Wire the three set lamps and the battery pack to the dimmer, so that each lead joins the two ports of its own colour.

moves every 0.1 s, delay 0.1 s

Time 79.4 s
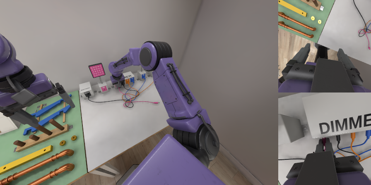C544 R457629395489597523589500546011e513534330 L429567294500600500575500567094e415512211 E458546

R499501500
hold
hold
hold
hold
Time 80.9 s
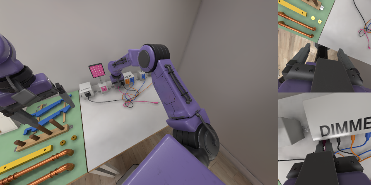C544 R456629397490597521589499546011e511536332 L429567294500600500575500567094e414512212 E458546

R492501514
R494501510
R495501507
R496501505
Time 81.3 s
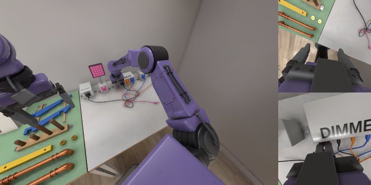C544 R455629398490597521589499546011e511538333 L429567294500600500575500567094e414512212 E458546

R497501503
R498501501
R499501499
hold
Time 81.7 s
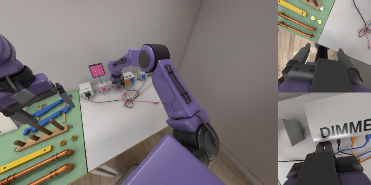C544 R456629397489597523589500546011e512536331 L429567294500600500575500567094e415512211 E458546

hold
hold
R499500499500500500517
hold
R499500499
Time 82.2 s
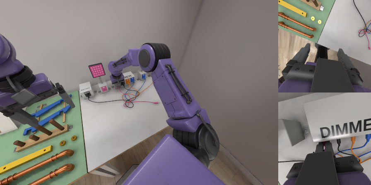C544 R456629397489597523589499546028e512535330 L429567294500600500575500567094e415512211 E458546

hold
R502498497500502500500
R512489489500512500500
R524480479500525500500
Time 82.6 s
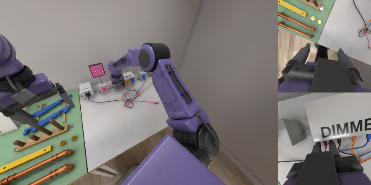C544 R456629396489597523589500545028e512534329 L429567294500600500575500567094e415512211 E458546

R541477469500537500500
R554480464499545500500
R563486463499549500500
R566491465499550500500
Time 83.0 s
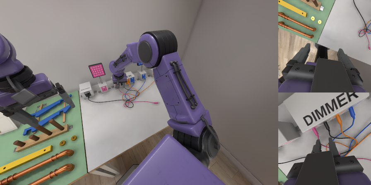C544 R470622386499597526600500504028e512520315 L429567294500600500575500567094e415512211 E458546

R567496466499550499500
R567499467499550499500
R568502468500550499500e497489472
R569504470500550499500
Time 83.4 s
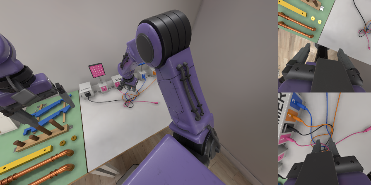C544 R490620376512597523589500454028e511514304 L429567294500600500575500567094e415512211 E458546

R570507471499550499500
R569510473499550499500
R565514475499547499500
R557517479500542499500
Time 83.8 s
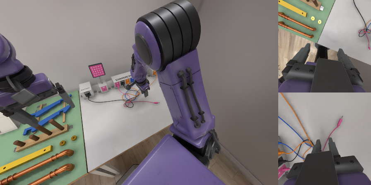C544 R516623365523597510541500409028e510512298 L429567294500600500575500567094e415512211 E458546

R542519484500533499500
R527519490500523500500
R513513495500513500500
hold
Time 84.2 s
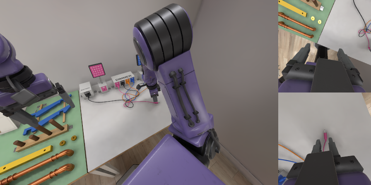C544 R529628360526597501506500400028e509514302 L429567294500600500575500567094e415512211 E458546

R501501500
hold
hold
hold
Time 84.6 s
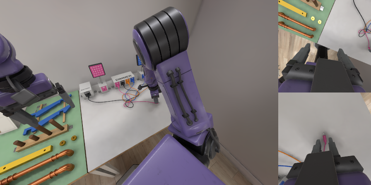C544 R531630359526597500501500400028e509515303 L429567294500600500575500567094e415512211 E458546

hold
R500510500
R501520500
R501523500
R501518501
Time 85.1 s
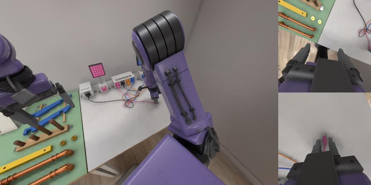C544 R531635359526597500501500400028e508517307 L429567294500600500575500567094e415512211 E458546

R500509501500500500500
hold
hold
hold
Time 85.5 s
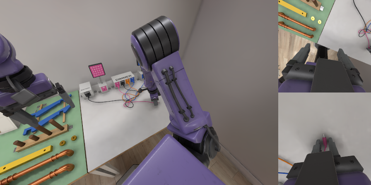C544 R531637359526597500501500400028e508518308 L429567294500600500575500567094e415512211 E458546

hold
R500500500500500500472
hold
hold
hold
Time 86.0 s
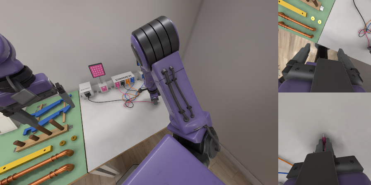C544 R531638359526597500501500400011e508518308 L429567294500600500575500567094e415512211 E458546

R493493500500494500500
R481480501500485500500
R462471502500474500500
R444469503500465500500
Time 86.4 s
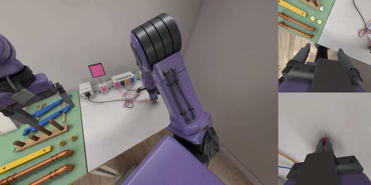C544 R526632360526597504516500401011e507516303 L429567294500600500575500567094e415512211 E458546

R431474505500459500500
R425480507500457500500
R423485508500457500500e499498493
R423489508499457501500e500500501
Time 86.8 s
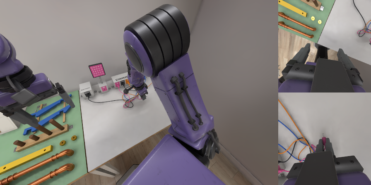C544 R505625362522596514556499417011e506514296 L429567294500600500575500567094e415512211 E458546

R423491509499457501500e499503509
R423494510499457501500
R423497512500457501500
R423499514500457501500
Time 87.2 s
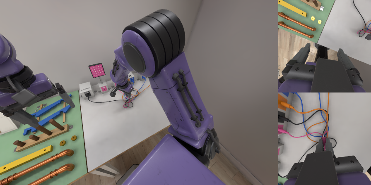C544 R478622365513597522589499455011e505515297 L429567294500600500575500567094e415512211 E458546

R424502516500457501500
R425504518500457501500
R429509520500458502500
R435513522500461502500
